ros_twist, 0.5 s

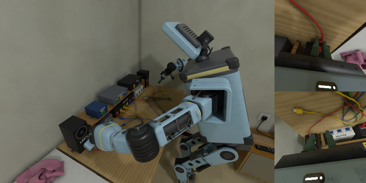R 462 -401 141, 51 0 -86, 0 100 0, 35. L 600 485 33, 47 0 -88, 0 100 0, 12. Base. Camera 105 805 706, 41 -78 -48, -89 -46 -1

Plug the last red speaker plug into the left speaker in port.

right_twist: {linear: {x: 0.000, y: 0.000, z: 0.000}, angular: {x: 0.00, y: 0.00, z: 0.00}}
right_gripper: {position: 0.035}
left_twist: {linear: {x: 0.025, y: 0.000, z: 0.000}, angular: {x: 0.00, y: 0.00, z: 0.00}}
left_gripper: {position: 0.000}
cmd_vel: {linear: {x: 0.000, y: 0.000}, angular: {z: 0.000}}
